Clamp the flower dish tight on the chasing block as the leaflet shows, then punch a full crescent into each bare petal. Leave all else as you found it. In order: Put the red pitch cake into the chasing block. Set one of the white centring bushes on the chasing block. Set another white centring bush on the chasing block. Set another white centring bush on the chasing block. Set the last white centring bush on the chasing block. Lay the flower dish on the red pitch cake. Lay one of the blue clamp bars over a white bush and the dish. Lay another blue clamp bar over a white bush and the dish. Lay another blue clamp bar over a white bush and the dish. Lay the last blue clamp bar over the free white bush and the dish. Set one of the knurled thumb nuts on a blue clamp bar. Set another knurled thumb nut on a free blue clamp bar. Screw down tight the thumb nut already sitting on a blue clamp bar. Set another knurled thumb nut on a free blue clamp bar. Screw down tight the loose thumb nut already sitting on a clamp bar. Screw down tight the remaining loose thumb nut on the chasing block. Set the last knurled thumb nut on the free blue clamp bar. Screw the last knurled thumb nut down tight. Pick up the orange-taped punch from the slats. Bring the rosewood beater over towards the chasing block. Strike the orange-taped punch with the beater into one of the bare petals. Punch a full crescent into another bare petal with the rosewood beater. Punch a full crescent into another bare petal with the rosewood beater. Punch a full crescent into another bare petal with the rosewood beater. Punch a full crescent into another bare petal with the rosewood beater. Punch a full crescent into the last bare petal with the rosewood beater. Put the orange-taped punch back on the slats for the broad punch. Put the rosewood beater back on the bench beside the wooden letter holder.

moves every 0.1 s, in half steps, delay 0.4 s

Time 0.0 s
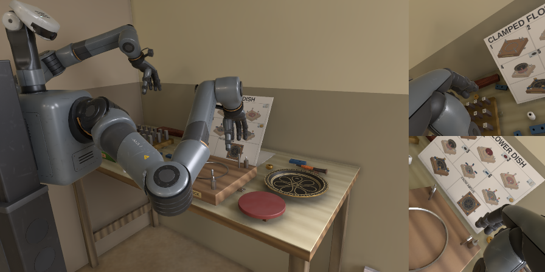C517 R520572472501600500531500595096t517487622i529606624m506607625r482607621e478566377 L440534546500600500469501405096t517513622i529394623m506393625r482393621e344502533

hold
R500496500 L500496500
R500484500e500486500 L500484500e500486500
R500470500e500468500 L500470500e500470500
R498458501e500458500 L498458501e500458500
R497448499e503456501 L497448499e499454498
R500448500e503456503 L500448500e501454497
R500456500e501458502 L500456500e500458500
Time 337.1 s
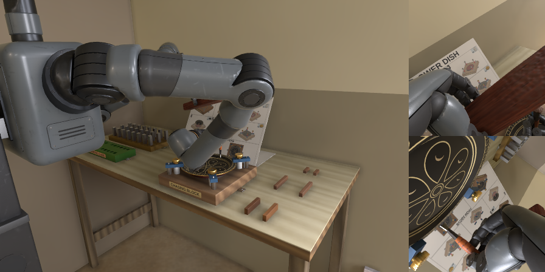C517 R509576490589513544455513588006t517537623i525562624m506558624r486543556e521514391 L496542514513596476416498445047t516486624i526421625m506422624r486457556e394546507

R497498499 L478518510503488501500
L457542522506474504500
L440562529508464506500
L433568532509458507500
L429574533510456509500
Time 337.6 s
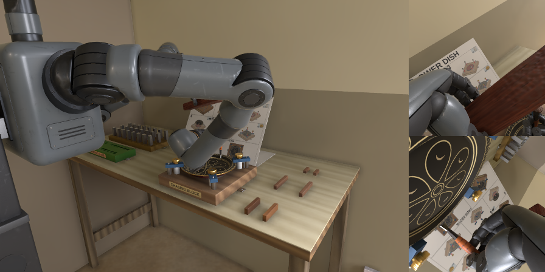C517 R509577491589513544455513588006t517537623i525562624m506558624r486543556e521514391 L496542514513596476416497445047t516486624i526421625m506422624r486457556e393546507

L431572533510456509500
L429574533512456509500
L429574533512456509500
L431574533509456507500
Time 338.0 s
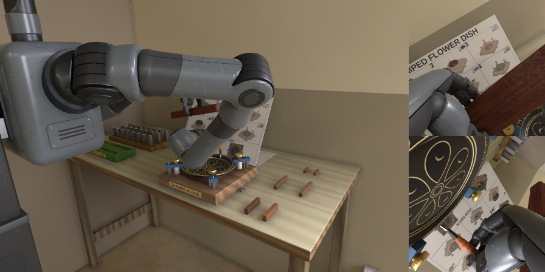C517 R509576491589513544455513588006t517537623i525562624m506558624r486543556e521514391 L485555520514598485433498426047t516486624i526421625m506422624r486457556e383554505

L432574535509456507500e458520483
L433572534512454509500e469516483
L435572533512450511500e481516481
L438572530512454509500
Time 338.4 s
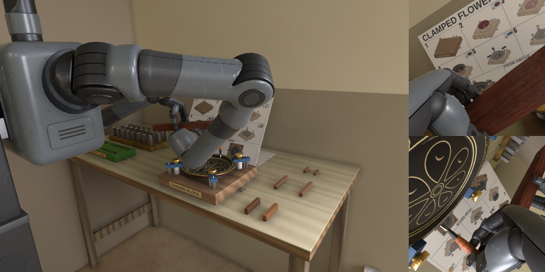C517 R509576491589513544455513588006t517537623i525562624m506558624r486543556e521514391 L470571528511599497461501408047t516486624i526421625m506422624r486457556e371562501

L447568525509466507500
L464562517504482505500
L480554509
L491530503
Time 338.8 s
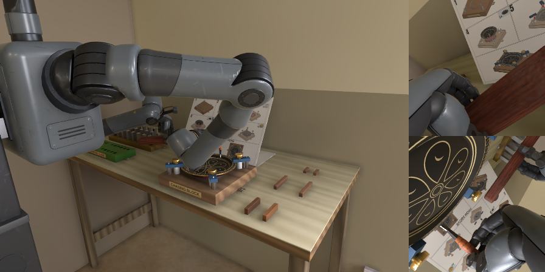C517 R509576491589513544455513588006t517537623i525562624m506558624r486543556e521514391 L455588536504600507495508400047t516486624i526421625m506422624r486457556e364566497

hold
hold
L502496499
L500498500501500497500
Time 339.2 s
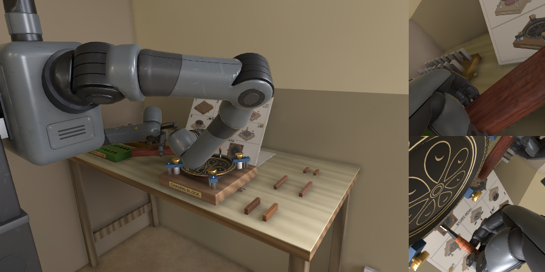C517 R509576491589513544455513588006t517537623i525562624m506558624r486543556e521514391 L446602540498599511511512401047t516486624i526421625m506422624r486457556e361569493

hold
L499496498
hold
hold
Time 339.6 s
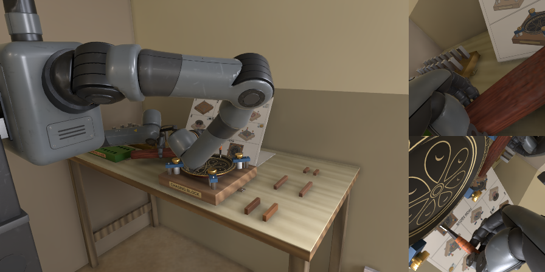C517 R509576490589513544455513588006t517537623i525562624m506558624r486543556e521514391 L446604540498599511511512401047t516486624i526421625m506422624r486457556e360569493

hold
L501494497
hold
hold
hold
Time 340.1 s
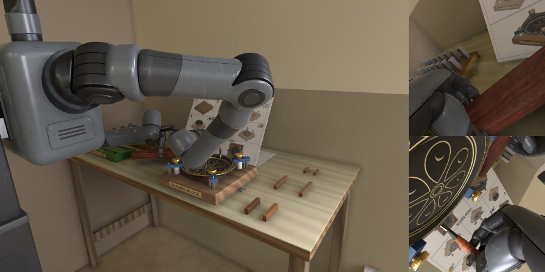C517 R509576491589513544455513588006t517537623i525562624m506558624r486543556e521514391 L446604540499599512511512401047t516486624i526421625m506422624r486457556e360569493

L500510500502500499500
L500520500504500501500
Rt505535481i500485495m500481489 L499522498504500501500
L499516498e499498503
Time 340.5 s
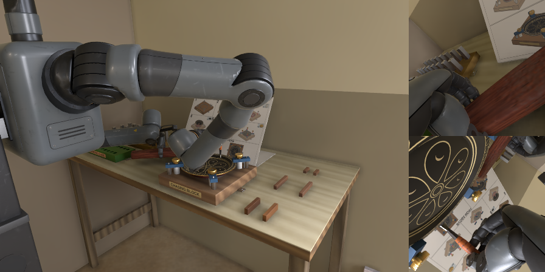C517 R509576491589513544455513588006t517537623i525562624m506558624r486543556e521514391 L446603540499599512511512401047t516486624i526421625m506422624r486457556e360569493

L499512498502500499500
L498512501t505466492i498517497m500516496
L500508500t501488499i499506499m500506499
Lt500501500i500499500m500499500
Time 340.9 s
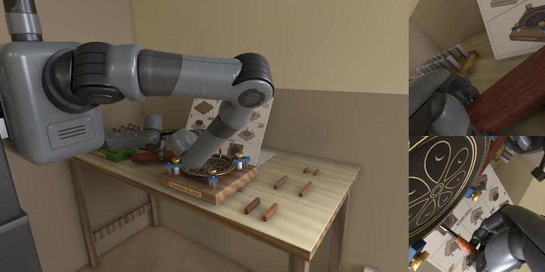C517 R509576491589513544455513588006t517537623i525562624m506558624r486543556e521514391 L446608540498599514511514402047t516486624i526421625m506422624r486457556e360570492

Lt500501500i500499500
Lt500501500i500498500m500499500
Lt500502500i500499500m500499500
Lt500506500i500495500m500495500r500501502
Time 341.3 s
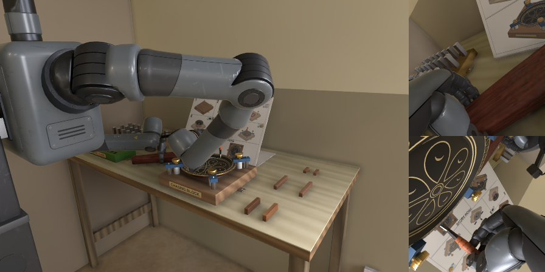C517 R509576490589513544455513588006t517537623i525562624m506558624r486543556e521514391 L446610541499599515511515402049t516487624i527421625m506422625r486457556e360569492

Lt501512499i501489500m500489499r500501505
Lt501515499i501487500m500487500r500501505
Li501494500m500493500r500501505
Lt500508499i500501500m500499500r500501505
Li500504500m500503500r500501505
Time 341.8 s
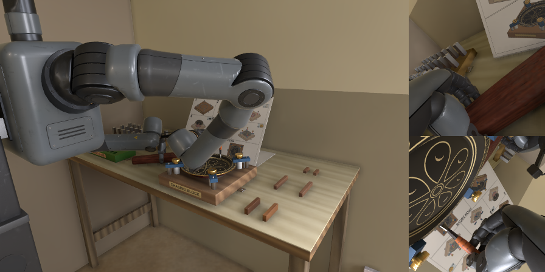C517 R509576490589513544455513588006t517537623i525562624m506558624r486543556e521514391 L446610540499599515511515402054t516488624i527417625m506418625r486458557e360570492

Lt500502500m500502500
hold
Lt500499501
L498498501t500499500
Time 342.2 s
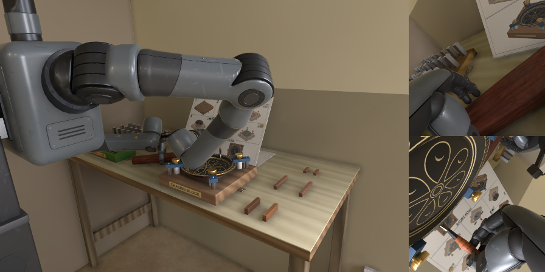C517 R509576490589513544455513588006t517537623i525562624m506558624r486543556e521514391 L446609540499599515511515402077t517501623i528407625m506407625r487459563e360570492

L498478501t500498500
L500454500501502502500t500497500
L500452500499516503500t500497500
L500466500498536505500
Rt504535481i499485494 L498482501494562508500e441470531
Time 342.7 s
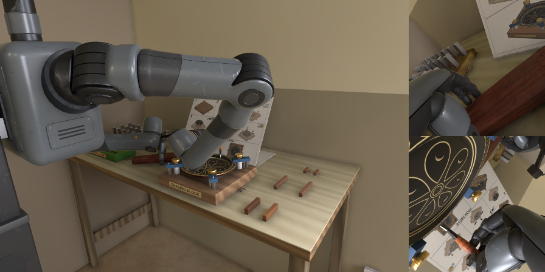C517 R509576490589513544455513588006t517537623i525562624m506558624r486543556e521514391 L446609540499599514511514402075t517501623i528410625m506409625r487460567e360570492

L498492501491582512500e427456538
L498500501489592512500e427448540
L498500501489594512500
L500500500493596509500
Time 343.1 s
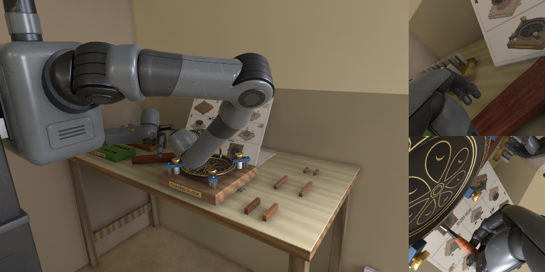C517 R509576490589513544455513588006t517537623i525562624m506558624r486543556e521514391 L447601540498599514498514401072t517498623i528410625m506409625r487460567e357568495

L500500500494596506500
L498500501497596503500
L496498501498594501500
L496500501498592501500
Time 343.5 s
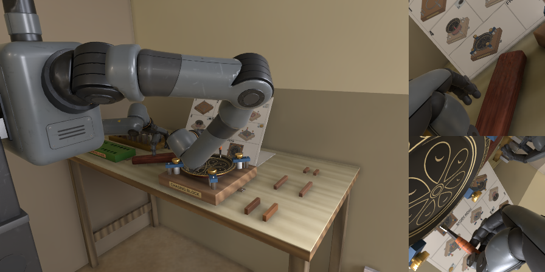C517 R509576490589513544455513588006t517537623i525562624m506558624r486543556e521514391 L446600540496600509437504423071t517497623i528410625m506409625r487460567e342557503

L499500503498588501500
L499500503498588501500
L498498501497592499500
L500498500497594499500
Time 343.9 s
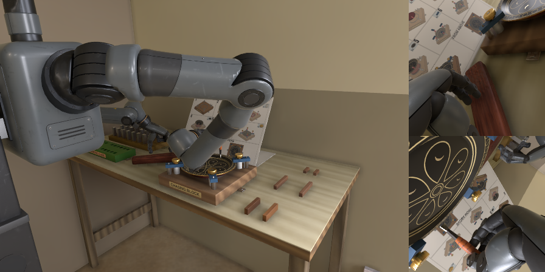C517 R509576490589513544455513588006t517537623i525562624m506558624r486543556e521514391 L446601540498600510401500483071t517497623i528410625m506409625r487460567e336541512

L502498499497596499500
L502498499498594501500
L499500498499590503500
L499500498499576503500
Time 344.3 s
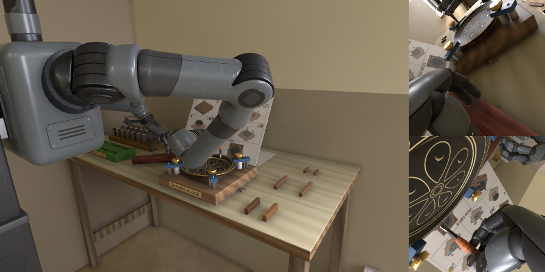C517 R509576490589513544455513588006t517537623i525562624m506558624r486543556e521514391 L446601540504600509412499548071t517497623i528410625m506409625r487460567e343533518

L500500500499556503500
L500500500499534503500
hold
L499500498500502500500
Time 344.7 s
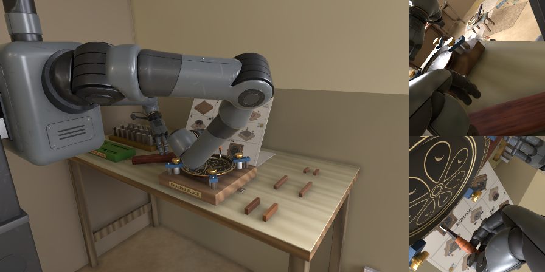C517 R509576490589513544455513588006t517537623i525562624m506558624r486543556e521514391 L446601540509600504463499593071t517497623i528410625m506409625r487460567e360535521

hold
L498500501
L499512503
L499526503500498500500
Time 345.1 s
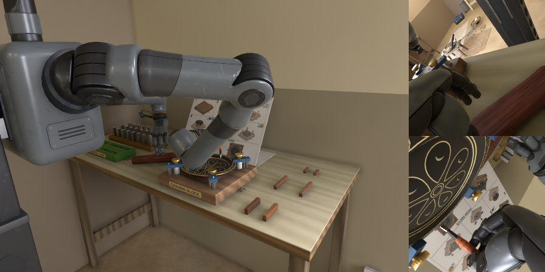C517 R509576490589513544455513588006t517537623i525562624m506558624r486543556e521514391 L446601540509600501491500600071t517497623i528410625m506409625r487460567e370534521

L499534503
L500532500500498500500
L500528500
L498524501
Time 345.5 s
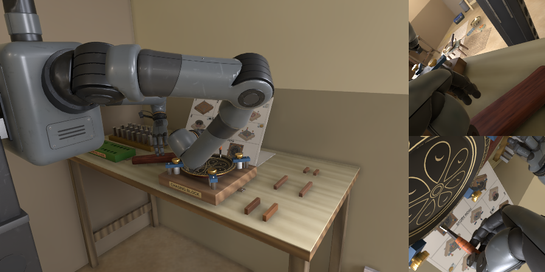C517 R509576490589513544455513588006t517537623i525562624m506558624r486543556e521514391 L446601540509600501490500600071t517497623i528410625m506409625r487460567e369535520

L500518500
hold
hold
Lt500497500i500501500m500501500
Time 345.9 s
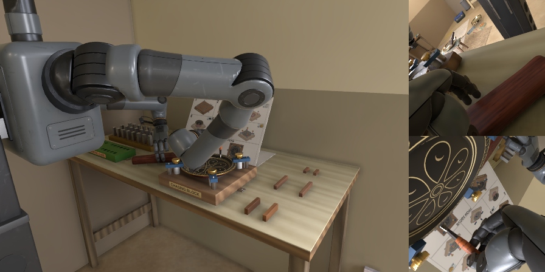C517 R509576490589513544455513588006t517537623i525562624m506558624r486543556e521514391 L446608541509600501489500599071t517497623i528410625m506409625r487460567e371537519

Lt500492500i499506500m500507500
Lt500487500i499512500m500512500
Lt500487500i499512500m500512500
Lt500489500i499511500m500512500
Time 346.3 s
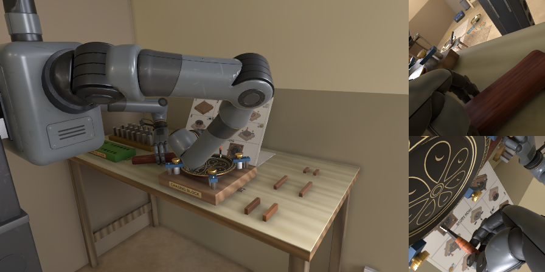C517 R509576490589513544455513588006t517537623i525562624m506558624r486543556e521514391 L446611541509600501489500599071t517497623i528410625m506409625r487460567e372538519

Lt499500500i500502500m500501500
Lt501483498i499507499m500508498r500500498
Lt503466492i499514497m500515495r500500497
Lt504457487i498520496m500520493
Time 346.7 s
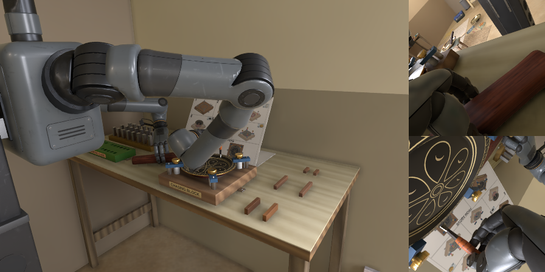C517 R509576490589513544455513588006t517537623i525562624m506558624r486543556e521514391 L446611540509600501489500599050t517487623i527420625m506419625r487460567e372538519

Lr500500497
Lt504457486i498523495m500523493r500500497
hold
Lr500500497
hold
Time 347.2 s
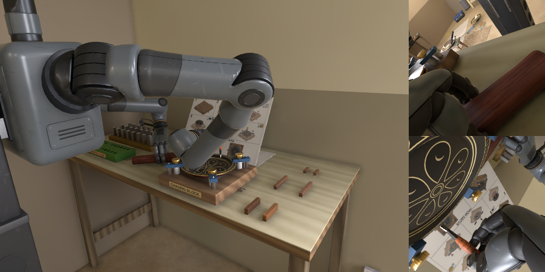C517 R509576490589513544455513588006t517537623i525562624m506558624r486543556e521514391 L446611541509600501489500599047t517485623i526421625m506420625r487460564e372538519

hold
Lt506457486r500499498
L499500503
hold
Lr500499498
hold
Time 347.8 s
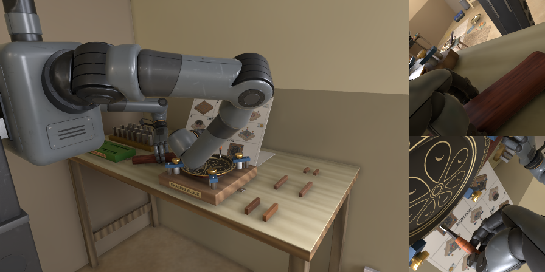C517 R509576490589513544455513588006t517537623i525562624m506558624r486543556e521514391 L446611540509600501489500599047t516485624i526422625m506420625r487460559e372538519

hold
R510496503500508517500 L485480482e465488508
R521494505497516535500 L470456462
R527490505498520547500 L456436446
R529490503498522554500 L448424438
R533488503496524556500 L445420434
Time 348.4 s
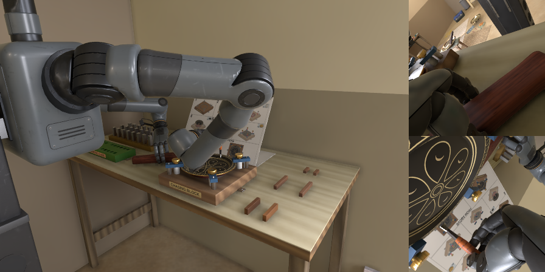C517 R509576490589513544455513588006t517537623i525562624m506558624r486543556e521514391 L446611541509600501489500599047t516485624i526422625m506420625r487458556e372538519

R534490505497524558500e502462482 L448420436
R536492506496524556500 L450424437
R539492508496524556500 L451426439e430448493
R538494506496522556500 L456436448
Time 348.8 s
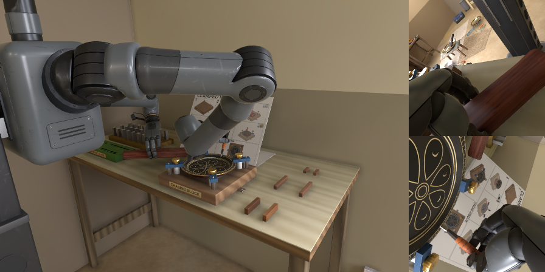C517 R515576491585542531465502594006t517537623i525562624m506558624r486543556e521510387 L437599531509600502489499599047t517485624i526422625m506420625r487458556e355534521

R537496504496522556500 L467450461
R539500503495524557500 L484472478
R540500505495524557500
R540502505496524554500
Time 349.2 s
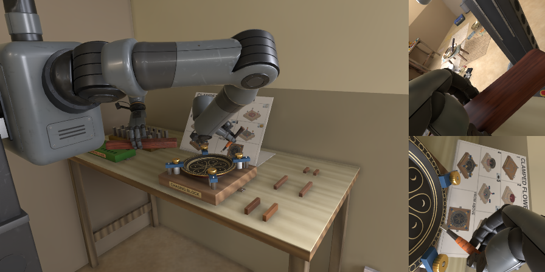C517 R522576492564576515483495598006t517537623i525562624m506558624r486543556e521502384 L426583517509600502489499599047t517485624i526422625m506420625r487458556e338524520

R540504505497524552500 L500498500
R553514505504522541500
R572524507509520526500
R586538504513520519500
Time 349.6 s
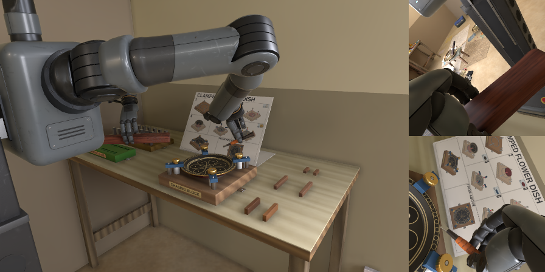C517 R529577493528596504502495600006t516537623i525562624m506558624r486543556e521496384 L422577511509600502489499599047t517485624i526422625m506420625r487458556e333519518

R591544506515520514500
R578542505513516508500
R559532505508512506500
R532518501506508504500e501526515
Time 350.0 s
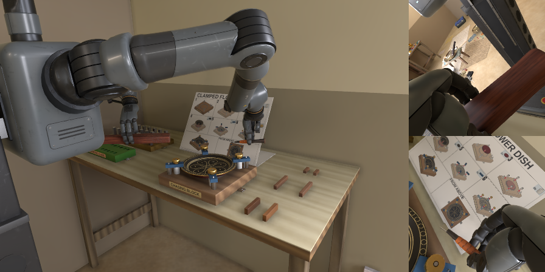C517 R539580495498600504519497598006t516537623i525562624m506558624r486543556e521495390 L421577511509600501489500599047t517485624i526422625m506420625r487458556e333519518

R512506498e501506508
hold
R499498498499500498500
hold
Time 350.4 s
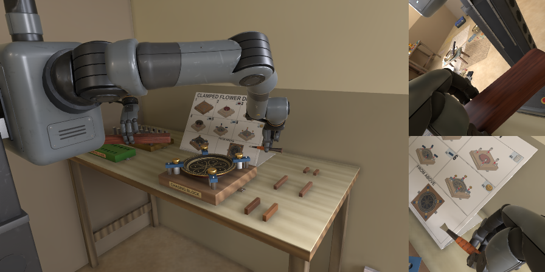C517 R556589497491599513531490595006t516537623i525562624m506558624r486543556e521504394 L422577512508600501489500599047t517485624i526422625m506420625r487458556e333519518

hold
hold
B506500496
Lt506457485i498522495r500499500 B519500488
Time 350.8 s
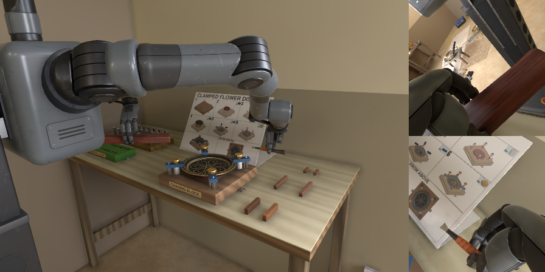C517 R557590497490598515532489594006t516537623i525562624m506558624r486543556e521505395 L422577511508600501489500599047t517485624i526422625m506420625r487458556e333519518

B534499476
R508508506 L509502507 B545498466
B552498462
R506504498 B554498464
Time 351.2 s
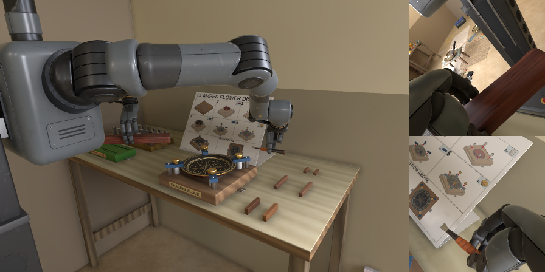C517 R558589497490598515532489594006t516537623i525562624m506558624r486543556e521505395 L422577512509600501489499599047t517485624i526422625m506420625r487458556e334519519

B552498467
B544499471
R496496499 B532499480
B516500490
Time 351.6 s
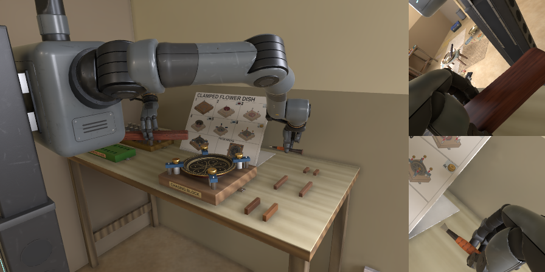C517 R577590496492599515540489591006t516537623i525562624m506558624r486543556e532505398 L444578523509600500498500600047t518485624i526421625m506421625r486457556e356519537

R493492498 L492494496501500497500
R490488495 L489492493
Rt506535481i500485494
hold
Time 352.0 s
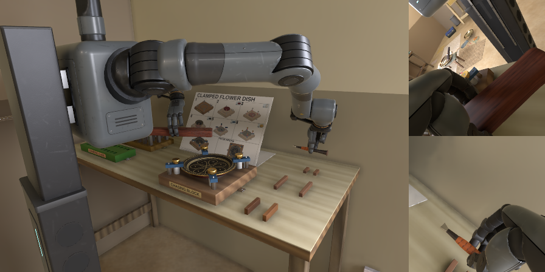C517 R598590494493598516548490587006t516537623i525562624m506558624r486543556e544505400 L467578532508600500506500600047t518485624i526421625m506421625r486457556e381519554

hold
hold
hold
hold
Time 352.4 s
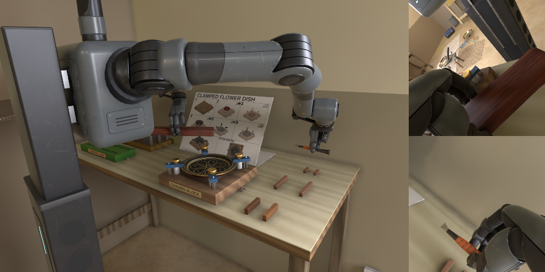C517 R598589493493598516548489587006t516537623i525562624m506558624r486543556e544505400 L467577532509600500507499600047t518485624i526421625m506421625r486457556e382519555

hold
R500504500 L500492500
R500528500 L500468500
R496552501 L498438501
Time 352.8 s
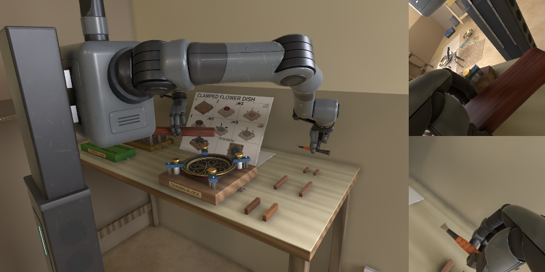C517 R599590494493598516548489587006t517537623i525562624m506558624r486543556e544505400 L468577533509600500507499600047t518485624i526421625m506421625r486457556e382519555

R496562499 L493414509
R496552499500498500500 L486408520500496500500
R497530499 L479430531500478500500
L475460536500460500500
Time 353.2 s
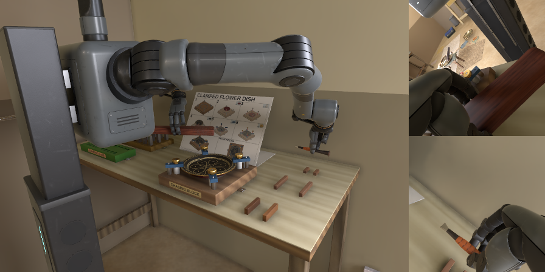C517 R598592494493598516548489587006t517537623i525562624m506558624r486543556e544506401 L468575532509600500507499600047t518485624i526421625m506421625r486457556e381518555

R500498500 L470480540500446500500
L468486543500440500500t503457485
L466490548500438500500
L465492552500438500500
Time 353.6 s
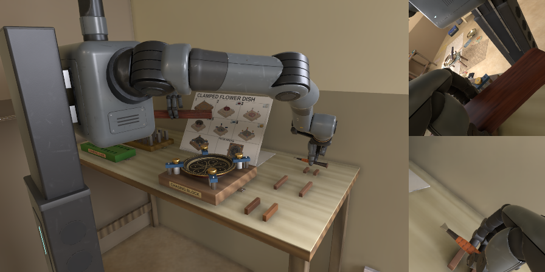C517 R598603494492598516547490587006t517537623i525562624m506558624r486543556e544514403 L465558536509600501500499600047t518485624i526421625m506421625r486457556e377510555

L467498558500438500500
L467502564502436499500
L472508571502438499500
L476512578503438501500
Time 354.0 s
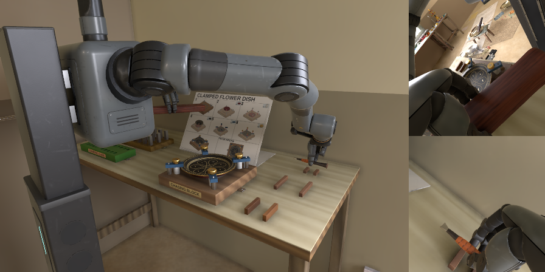C517 R598603494493598516547490587006t517537623i525562624m506558624r486543556e544514403 L458555546507600504458499591047t517485624i526422625m506420625r486457556e363496547

L484516586501438502500
L487520591500438500500
L493524594502440499500
L498528598503440501500
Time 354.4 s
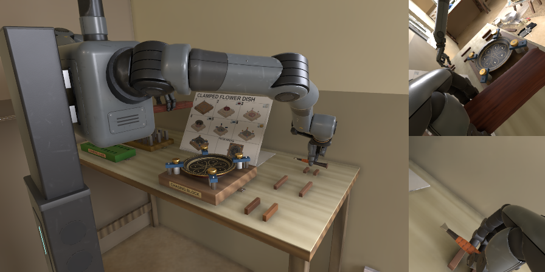C517 R598603494493598516548490587006t517537623i525562624m506558624r486543556e544514403 L451556560504600507421499562047t516485624i526422625m506420625r486457556e357480538

L505532598503442501500
L509532599504446499500
L512534600504448499500e514574533
L515534598503450501500t506457485e525574534
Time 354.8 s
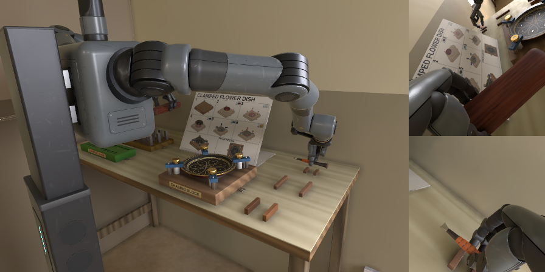C517 R598603494493598516548490587006t517537623i525562624m506558624r486543556e544514403 L448561580500600508402499520047t516485624i526422625m506420625r486457556e357480537

L517534596503452501500e533580533
R499500498 L515536597504450501500e538582531
L513538593504446501500e550574529
L514540588504446501500e557570524
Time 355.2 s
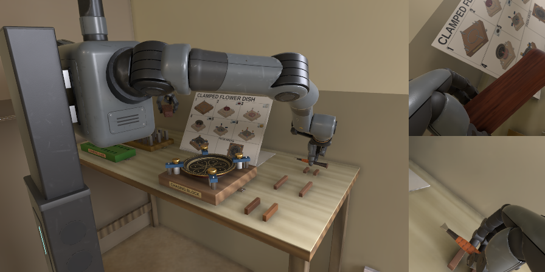C517 R598603494493598516548490587006t517537623i525562624m506558624r486543556e544514403 L449569602497600507403498478047t516485624i526422625m506420625r486457556e358494544

L515546579504454501500e565568522
L514558569503466501500e567562515
L510574547503482501500e560556509
L507588527e551554501
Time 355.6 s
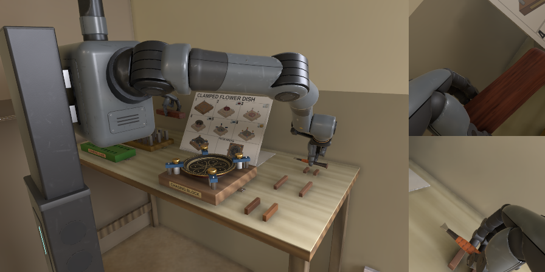C517 R598603494493599516548490587006t517537623i525562624m506558624r486543556e544514403 L452577623494600505418497443047t517485624i526422625m506420625r486457556e367511550

L505580509e538544499
L504560501
L503532497
hold
